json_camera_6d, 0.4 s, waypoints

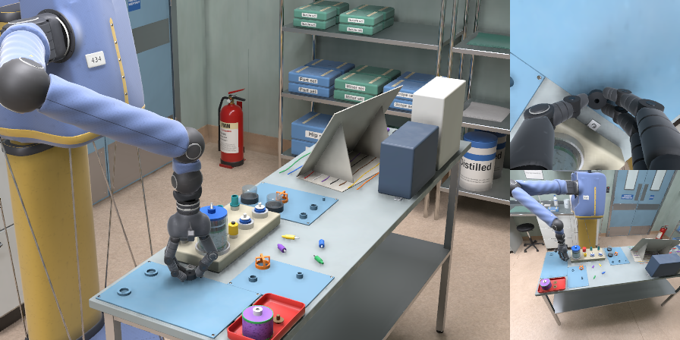R -169 266 2143, 1 92 38, -100 4 -7, 21, tips 0 -22 175, 15 22 177, -15 22 177. Base. Camera 1052, 0 -92 -38
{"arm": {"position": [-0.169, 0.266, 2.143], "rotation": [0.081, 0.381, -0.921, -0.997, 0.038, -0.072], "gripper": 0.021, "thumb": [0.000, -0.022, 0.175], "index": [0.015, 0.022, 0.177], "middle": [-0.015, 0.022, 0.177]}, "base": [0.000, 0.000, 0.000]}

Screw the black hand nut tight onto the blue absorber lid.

{"arm": {"position": [-0.161, 0.124, 2.102], "rotation": [0.410, 0.350, -0.842, -0.912, 0.158, -0.378], "gripper": 0.007, "thumb": [0.000, -0.004, 0.167], "index": [0.015, 0.007, 0.172], "middle": [-0.015, 0.006, 0.172]}, "base": [0.000, 0.000, 0.000]}
